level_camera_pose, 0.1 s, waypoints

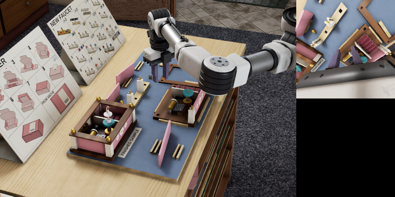R 21 935 1472, 1 100 0, 82 0 57, 33. Base. Camera 1060, -1 57 82, 100 2 0
R505734618501600500582500557033 B500500500

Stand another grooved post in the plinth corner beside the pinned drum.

R489733629500600500543500590033 B501500500
